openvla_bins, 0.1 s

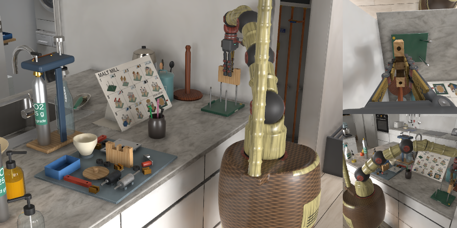R 303 -222 2760, -1 93 36, -57 29 -77, 21. Base. Camera 990, 0 -93 -36

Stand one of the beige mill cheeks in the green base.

128 129 129 128 128 128 25 128 128 128
